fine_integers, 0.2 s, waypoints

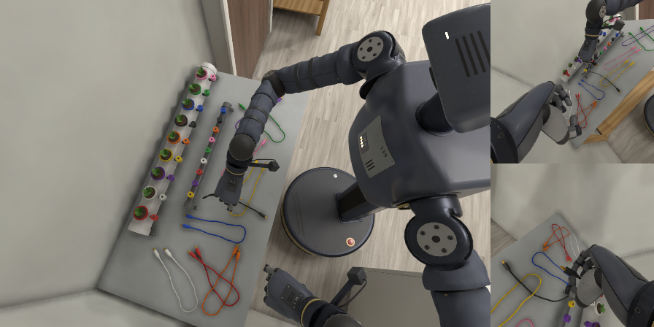R 502 26 229, 18 -6 -98, 34 94 1, 1, tips 17 35 105, 19 57 107, 6 45 63, -10 42 56, -22 42 51. L 381 282 401, 0 0 -100, -77 64 0, 11, tips 17 -29 106, 17 -66 108, 6 -43 74, -10 -40 66, -22 -39 60. Base. Camera 429 223 1106, 2 -33 -94, -99 11 -5
50160,2626,22943,5135,29051,-415,77,1697,3542,10530,1856,5710,10681,643,4528,6268,-1046,4234,5589,-2203,4173,5128,38104,28172,40124,-13286,28466,-15,1108,1727,-2860,10631,1738,-6590,10759,623,-4347,7424,-994,-4002,6561,-2166,-3904,5981,0,0,0

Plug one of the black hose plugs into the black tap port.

51123,1254,27865,4594,28242,-710,0,1954,5164,9618,2158,4136,9737,647,4457,6249,-1067,4260,5554,-2143,4094,5152,38089,28166,40130,-13276,28446,-15,1114,1729,-2851,10633,1728,-6618,10757,643,-4337,7473,-997,-4007,6569,-2143,-3904,6006,-6,0,-1
